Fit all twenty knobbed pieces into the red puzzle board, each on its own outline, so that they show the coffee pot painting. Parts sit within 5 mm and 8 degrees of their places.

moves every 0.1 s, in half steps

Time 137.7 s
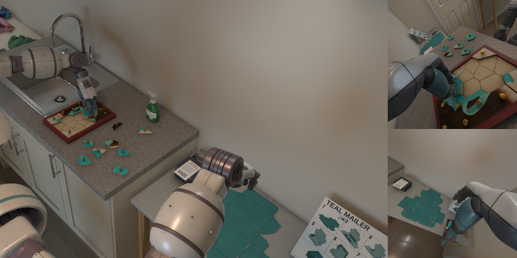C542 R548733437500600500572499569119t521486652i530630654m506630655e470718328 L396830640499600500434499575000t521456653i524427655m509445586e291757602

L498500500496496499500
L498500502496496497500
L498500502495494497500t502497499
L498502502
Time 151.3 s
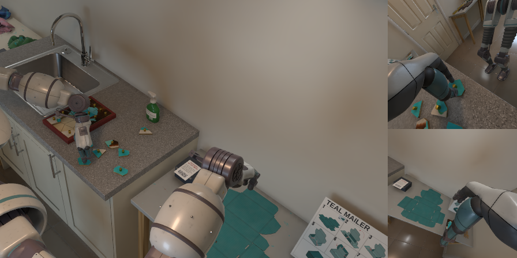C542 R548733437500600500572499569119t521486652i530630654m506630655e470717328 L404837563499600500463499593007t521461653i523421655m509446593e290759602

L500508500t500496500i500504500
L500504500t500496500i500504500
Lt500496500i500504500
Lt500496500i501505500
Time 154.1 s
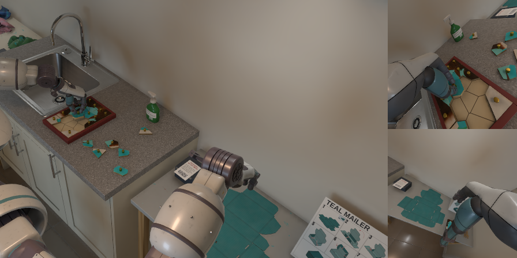C542 R548733437500600500572499569119t521486652i530630654m506630655e470718329 L384826632500600498416499446000t521455653i524427655m509446586e253754587

L496524520502486500500
L499518506
L500510500502498500500
L500504500e500494500
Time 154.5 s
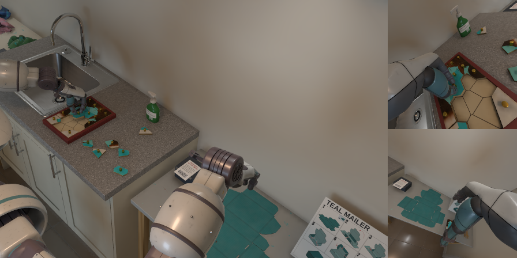C542 R548733437500600500572499569119t521486652i530630654m506630655e470718329 L383830635500600499419499441000t521455653i524427655m509446586e253755588

L500502500502500500500
hold
L500504498
hold
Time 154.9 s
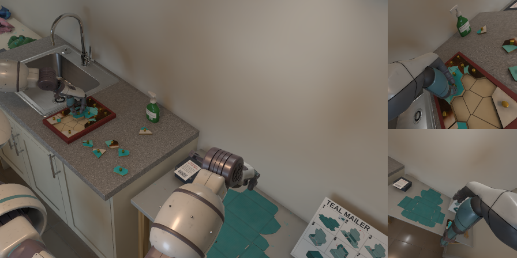C542 R548733437500600500572499569119t521486652i530630654m506630655e470718328 L384830635500600499419500441000t521455653i524427655m509446586e254754588

hold
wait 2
L498500498504498499500
L498502498505498497500
L498504500
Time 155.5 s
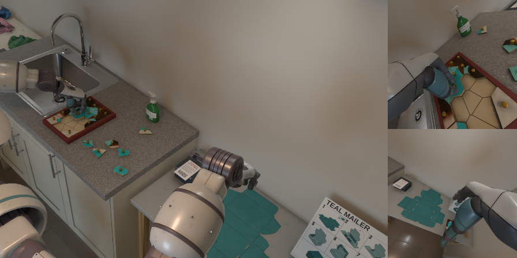C542 R548733437500600500572499569119t521486652i530630654m506630655e470718328 L383830635501600501420501440000t521455653i524427655m509446586e253754587

L500506502
L500508500
L502508502
L501506504
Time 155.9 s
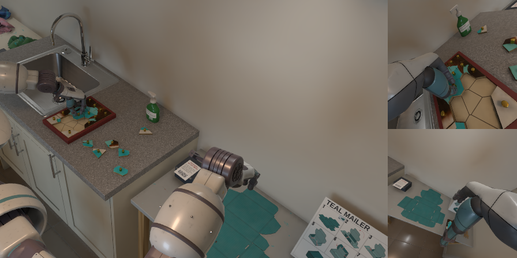C542 R548733437500600500572499569119t521486652i530630654m506630655e470718328 L383832635501600502420502440000t521455653i524427655m509446586e253754587

L501506506
L501506504
hold
L500502500
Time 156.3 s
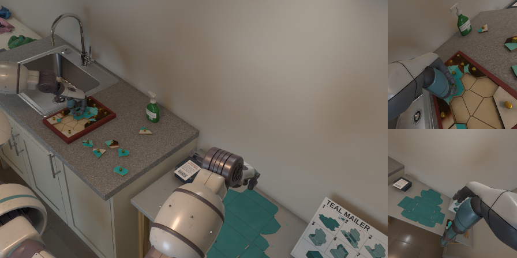C542 R548733437500600500572499569119t521486652i530630654m506630655e470718328 L384833636501600502420502440000t521456654i524427655m509446586e254755588

hold
hold
Lt500497499i500503499m500500499
Lt500499500i500501500
Lt500501500i500499500m500500501
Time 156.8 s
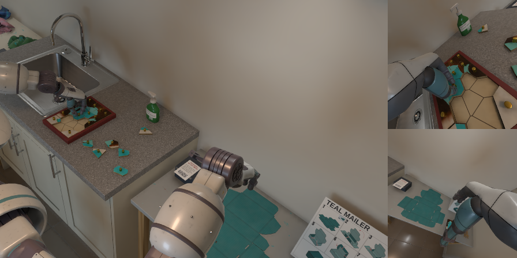C542 R548733437500600500572499569119t521486652i530630654m506630655e470718328 L384833636501600502420502440000t521457654i524426656m509446586e253755588

Lm500500501
L500502500t500501500i500499500
L500500500t500501500i500499500
L500494500t501504500i500497500
L500484498t500508500i499494500m500500502
L507470487500502500500t500509500i499492500m500500504
